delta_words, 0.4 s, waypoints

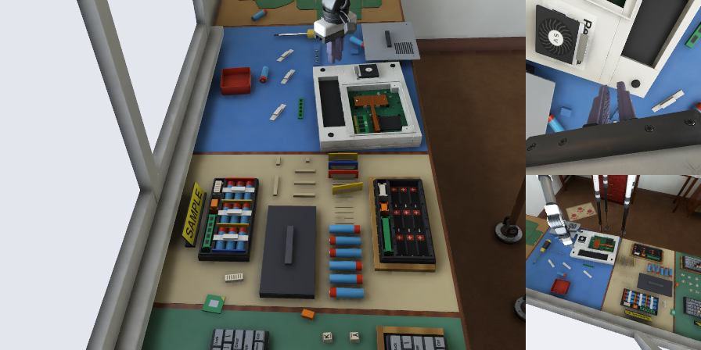R 137 850 1342, 0 100 0, -84 0 -55, 13. Base. Camera 1679, -5 69 72, 100 8 0

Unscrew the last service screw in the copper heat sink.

R right 31 near 101 cw 35 B500500500
